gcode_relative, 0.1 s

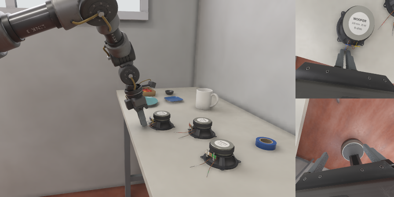R 523 69 1061, 0 0 -100, 0 -100 0, 110. L 327 738 860, 17 22 -96, 79 -62 0, 8. Camera 790 45 1192, -52 81 -27, 84 54 1

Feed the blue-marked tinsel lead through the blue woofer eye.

T2 G91 G1 X0.0 Y0.0 Z0.0 A0.0 B0.0 C0.0 S9.2
